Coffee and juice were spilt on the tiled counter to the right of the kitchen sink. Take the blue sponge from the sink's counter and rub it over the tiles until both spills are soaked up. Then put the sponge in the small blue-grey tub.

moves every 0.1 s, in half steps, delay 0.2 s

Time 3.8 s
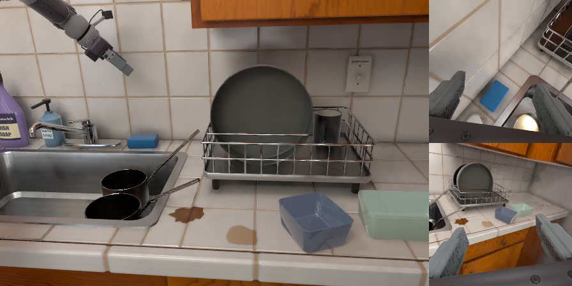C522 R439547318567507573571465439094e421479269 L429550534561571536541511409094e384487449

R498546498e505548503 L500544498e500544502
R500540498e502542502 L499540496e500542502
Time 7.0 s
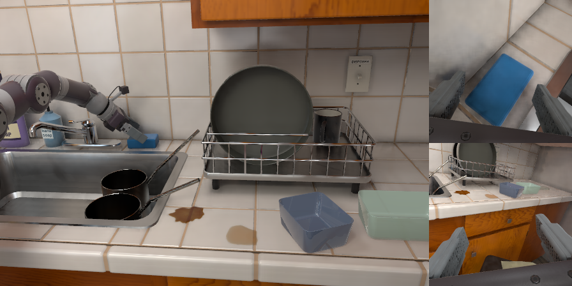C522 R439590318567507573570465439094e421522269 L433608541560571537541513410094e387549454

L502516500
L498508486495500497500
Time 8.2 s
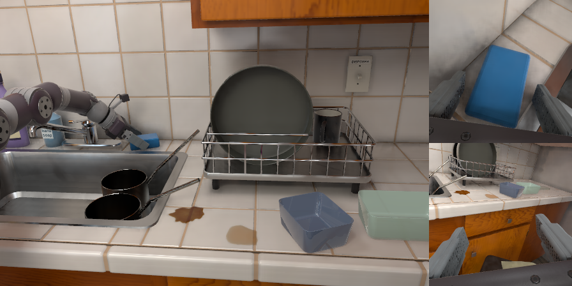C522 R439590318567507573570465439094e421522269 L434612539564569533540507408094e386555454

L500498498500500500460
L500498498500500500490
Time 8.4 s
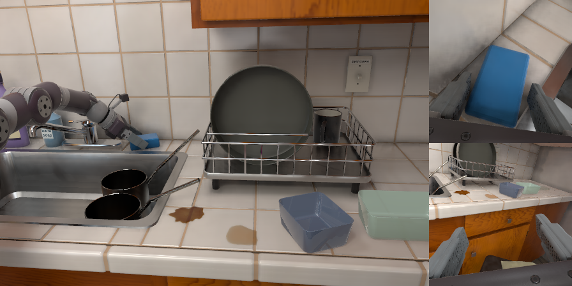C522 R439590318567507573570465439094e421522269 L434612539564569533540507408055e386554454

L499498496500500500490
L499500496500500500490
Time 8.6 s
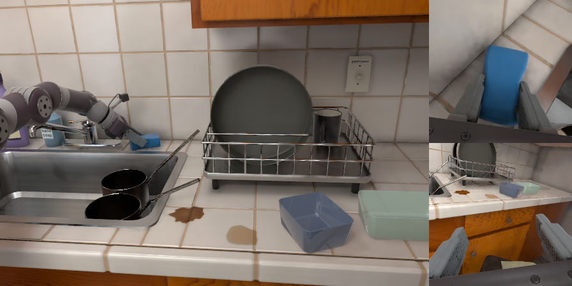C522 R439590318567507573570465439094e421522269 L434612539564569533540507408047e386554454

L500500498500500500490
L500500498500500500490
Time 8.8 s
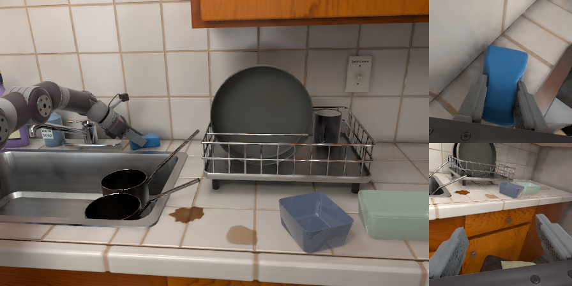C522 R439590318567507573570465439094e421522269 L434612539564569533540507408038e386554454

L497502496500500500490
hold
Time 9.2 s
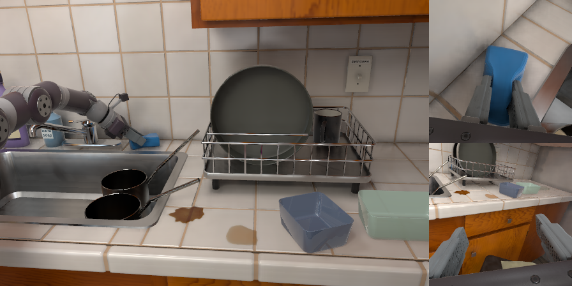C522 R439590318567507573570465439094e421522269 L434612539564569533540507409026e386554454

hold
hold
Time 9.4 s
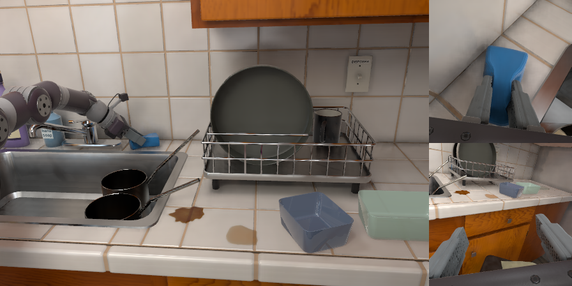C522 R439590318567507573570465439094e421522269 L434612539564569533540507409026e386554454

hold
hold
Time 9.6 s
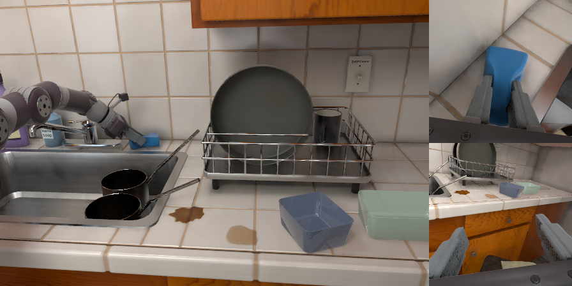C522 R439590318567507573570465439094e421522269 L434612539564569533540507409025e386554454

L499502496
L499490494
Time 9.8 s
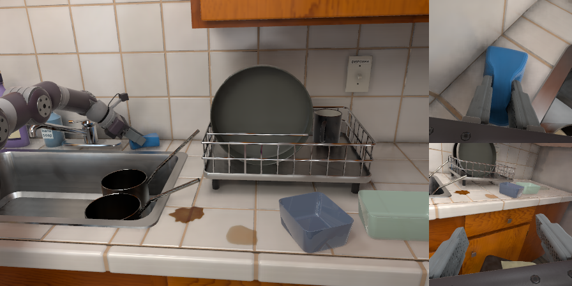C522 R439590318567507573570465439094e421522269 L434612539564569533540507409025e386554454

L499474492
L499456484
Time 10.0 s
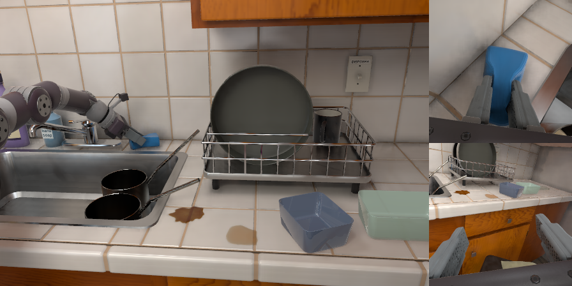C522 R439590318567507573570465439094e421522269 L434611539564569534540507409025e386553454

L502442475
L503436457
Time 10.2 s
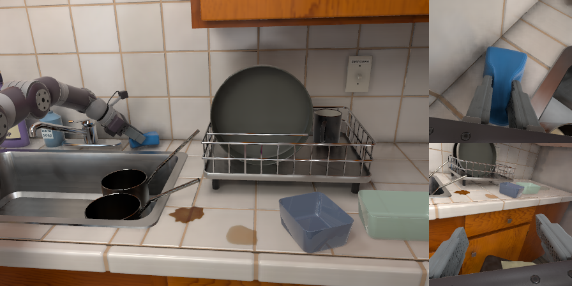C522 R439590318567507573570465439094e421522269 L434607538564569534540507409025e386547453

L505438441
L507438428
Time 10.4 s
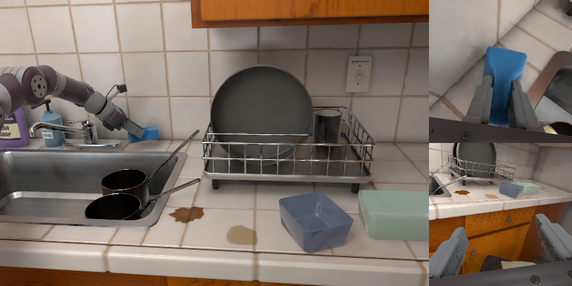C522 R439590318568507573570465438094e421522269 L434601534564569534540508409025e386536451

L508442424
L507450432
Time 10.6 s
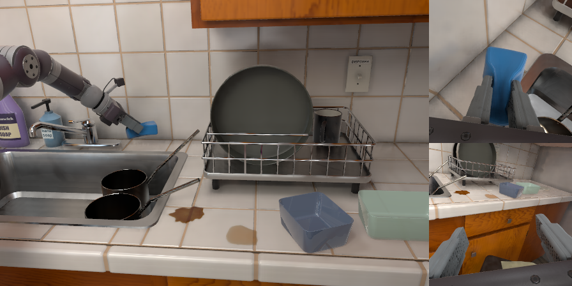C522 R439590318568507573570465438094e421522269 L435594527564569534541508409025e386524446

L505458444
L504472461
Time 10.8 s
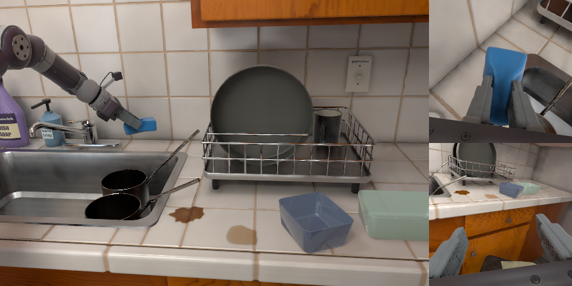C522 R439590318568507573570465438094e421522269 L436589519564569535541508409025e386516440

L500484478
hold
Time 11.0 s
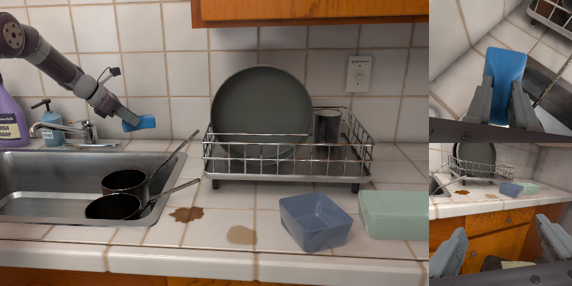C522 R439590318567507573570465438094e421522269 L436585515564569534540508409025e387511437

L499496496
hold
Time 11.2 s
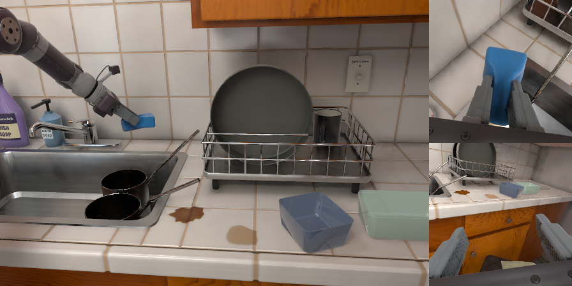C522 R439590318567507573570465439094e421522269 L436585514564569533540507409025e386510436

hold
hold
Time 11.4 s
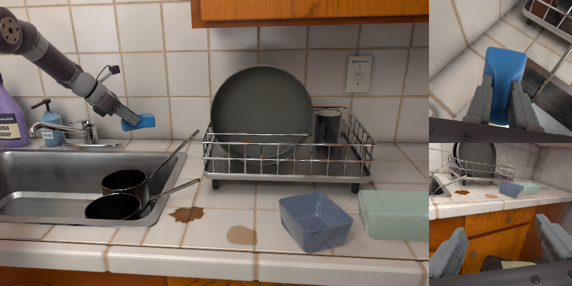C522 R439590318567507573570465439094e421522269 L436585514564569533540507409025e387510436

hold
hold
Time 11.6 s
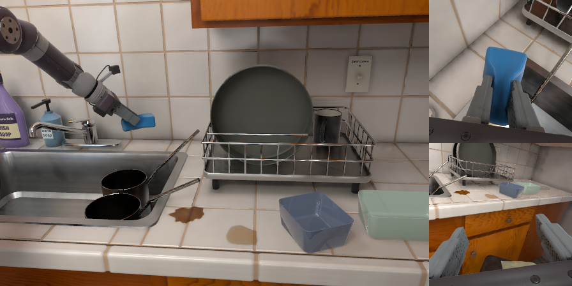C522 R439590318567507573570465439094e421522269 L436585514564569533540507409025e387510436

hold
hold
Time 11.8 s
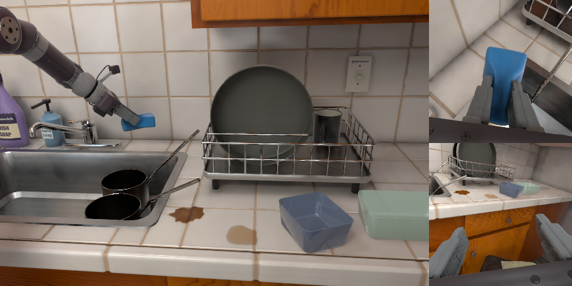C522 R439590318567507573570465439094e421522269 L436585514564569533540507409025e387510436

hold
hold
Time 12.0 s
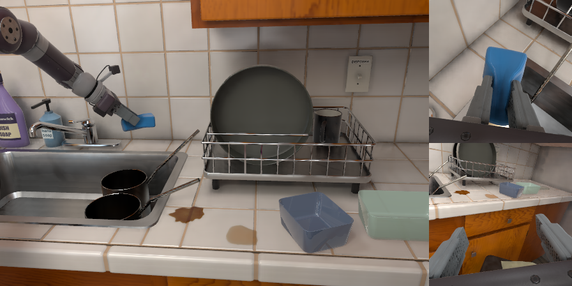C522 R439590318567507573570465439094e421522269 L436585514564569533540507409025e387510436

hold
hold
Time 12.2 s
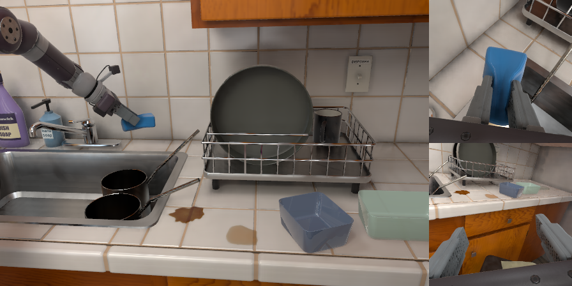C522 R439590318567507573570465439094e421522269 L436585514564569533540507409025e387510436

hold
hold
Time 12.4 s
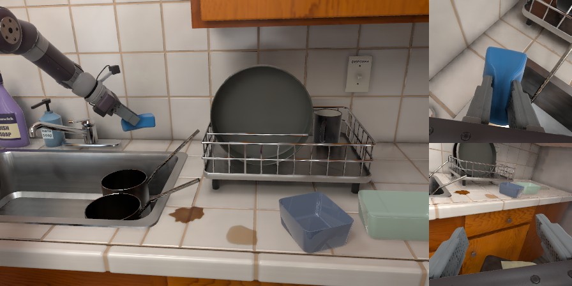C522 R439590318567507573570465439094e421522269 L436585514564569533540507409025e387510436

hold
hold
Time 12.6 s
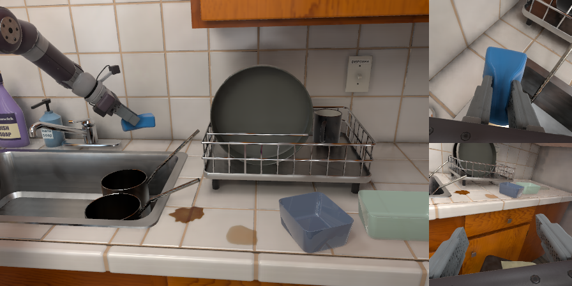C522 R439590318567507573570465439094e421522269 L436585514564569533540507409025e387510436

hold
hold
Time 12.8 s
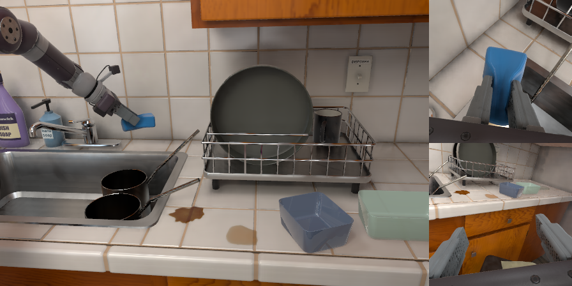C522 R439590318567507573570465439094e421522269 L436585514564569533540507409025e387510436

hold
hold
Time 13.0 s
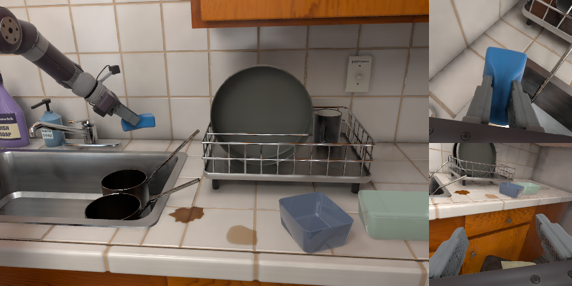C522 R439590318567507573570465439094e421522269 L436585514564569533540507409025e387510436

hold
hold
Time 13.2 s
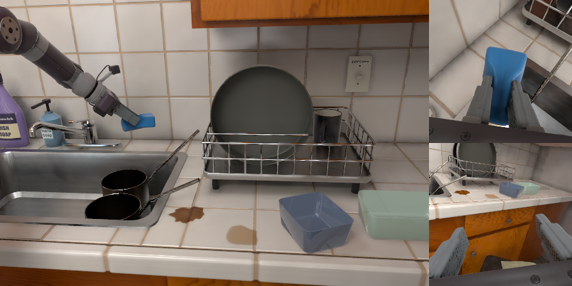C522 R439590318567507573570465439094e421522269 L436585514564569533540507409025e387510436

hold
hold
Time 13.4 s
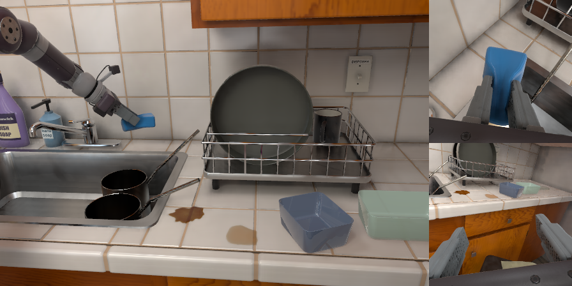C522 R439590318567507573570465439094e421522269 L436585514564569533540507409025e387510436

hold
hold
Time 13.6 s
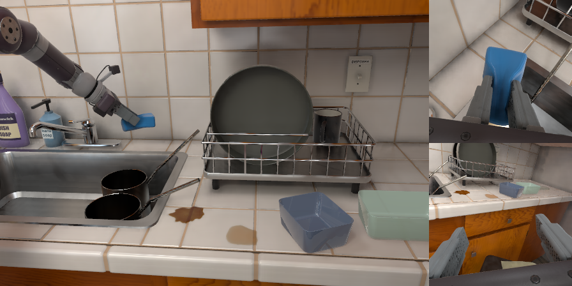C522 R439590318567507573570465439094e421522269 L436585514564569533540507409025e387510436

hold
hold
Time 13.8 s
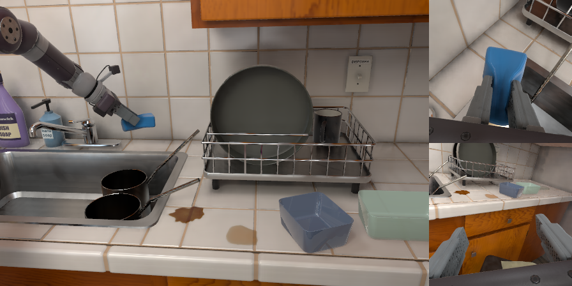C522 R439590318567507573570465439094e421522269 L436585514564569533540507409025e387510436

hold
hold
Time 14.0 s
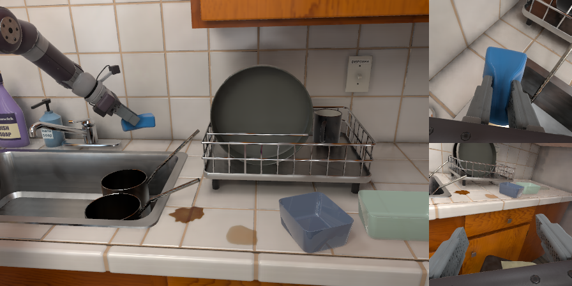C522 R439590318567507573570465439094e421522269 L436585514564569533540507409025e387510436

hold
hold
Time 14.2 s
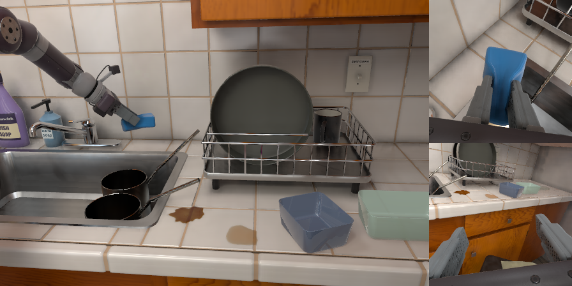C522 R439590318567507573570465439094e421522269 L436585514564569533540507409025e387510436

hold
hold
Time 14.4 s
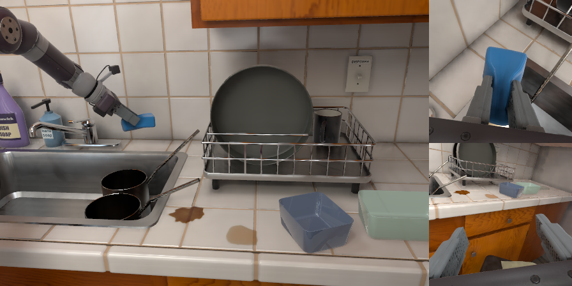C522 R439590318567507573570465439094e421522269 L436585514564569533540507409025e387510436

hold
hold
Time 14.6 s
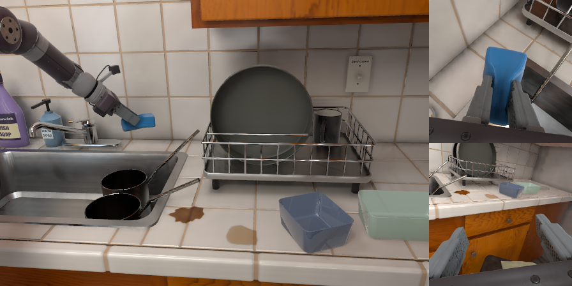C522 R439590318567507573570465439094e421522269 L436585514564569533540507409025e387510436

hold
L505496483500498500508
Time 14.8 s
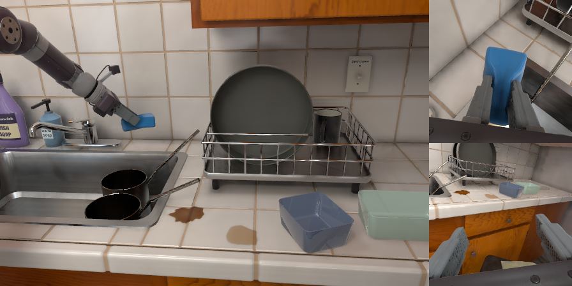C522 R439590318567507573570465439094e421522269 L436585514564569533540507409025e387510436

L513494466500496500500
L521492442500494502508
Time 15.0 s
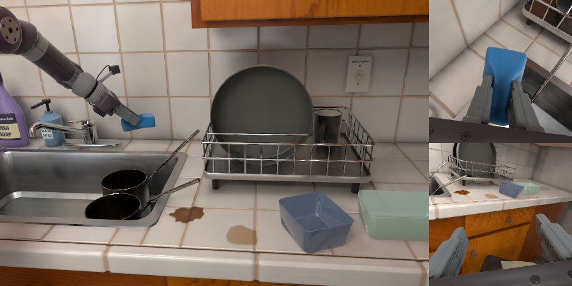C522 R439590318567507573570465439094e421522269 L437585512564569534540507409027e387509435

L530492420498492502500
L534492409498492502508
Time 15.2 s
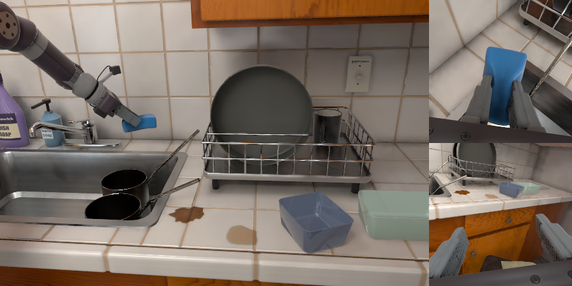C522 R439590318568507573570465439094e421522269 L439584507563569535543508410028e388505431

L536492407498492500500
L538492407498490500508
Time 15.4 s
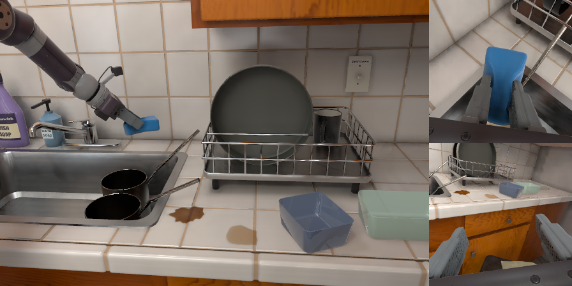C522 R439590318568507573570465438094e421522269 L442584497561570538546508412029e390500424

L537494405496490503500
L537494403496490503500
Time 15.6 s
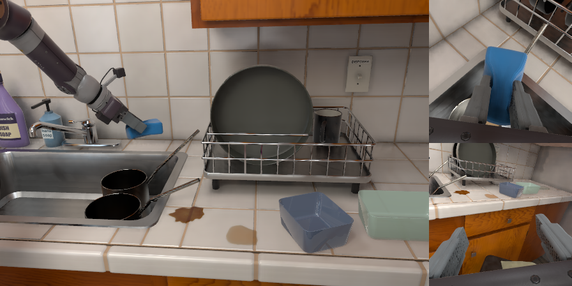C522 R439590318568507573570465439094e421522269 L446583487559570540550507413030e392497416

L537492405498492500500
L535492405498492500500
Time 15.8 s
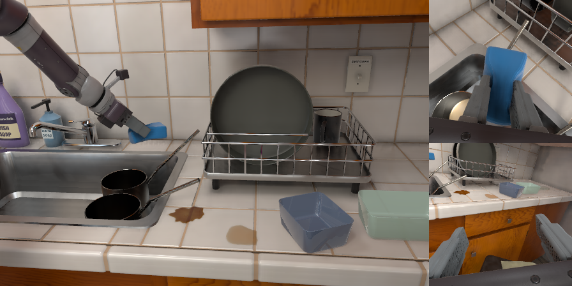C522 R439590318568507573570465439094e421522270 L450583477556571542553507416030e393494409

L534492407498492502500
L528496425498492502500
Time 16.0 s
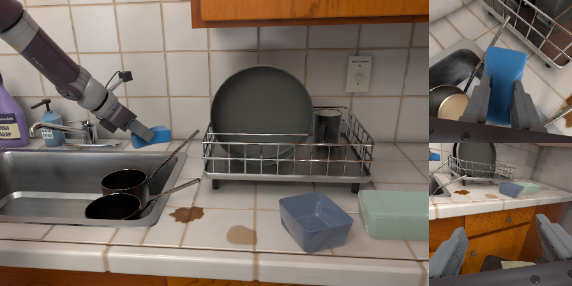C522 R439590318568507573570465439094e421522270 L454582467555572543556507417030e393493401

L520498446
L515500457498496500500
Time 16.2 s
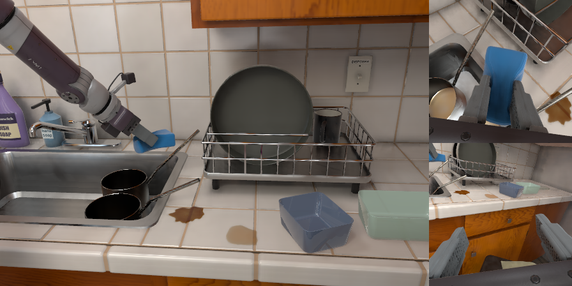C522 R439590318568507573570465438094e421522270 L457582458552572545559508419030e392494394

L516502459498496500500
L514502459498496500500
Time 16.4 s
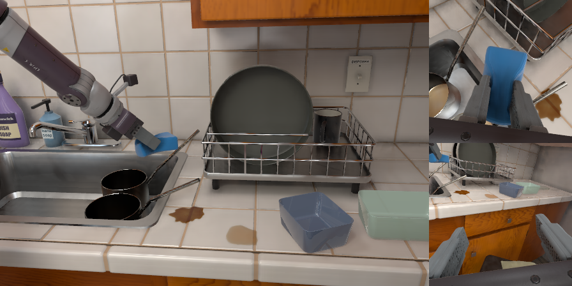C522 R439590318567507573570465439094e421522270 L459582453551573545560507420030e391495391

L512502464498496500500
L513502466500496500500e502500489
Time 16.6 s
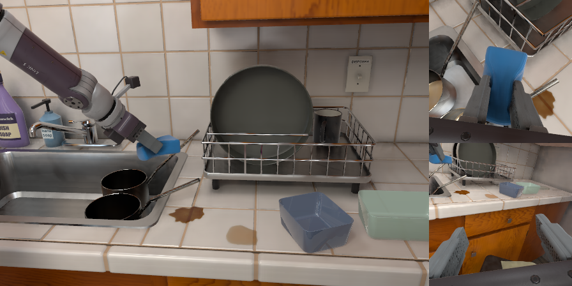C522 R439590318568507573570465439094e421522270 L460583449550573546561507421030e390496388

L511502468e509490494
L513500466500496498500
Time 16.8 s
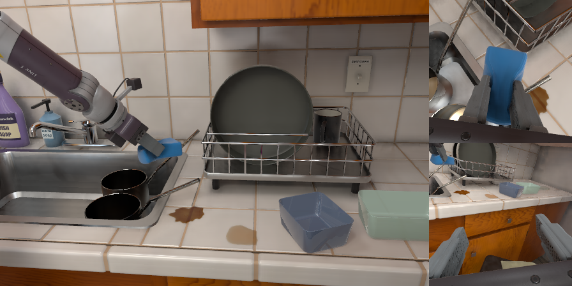C522 R439590318567507573570465438094e421522270 L462583445549574546562507422030e390497387

L513502466500494498500
L519508452500492498500
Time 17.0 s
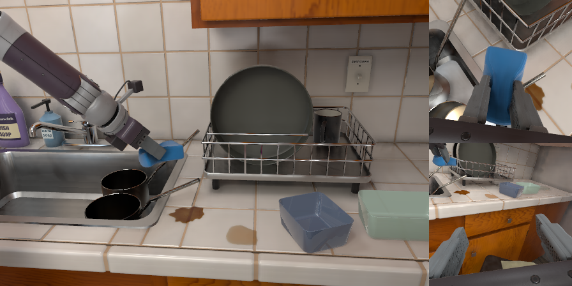C522 R439590318568507573570465439094e421522270 L463583442549573547563507423030e391495386

L529512428500490500500
L536518411498490500500
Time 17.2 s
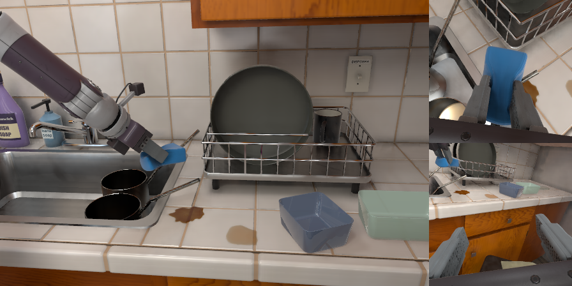C522 R439590318567507573570465439094e421522270 L465584437548573549566507425030e392496384

L540522408498490498500
L536536423498488498500
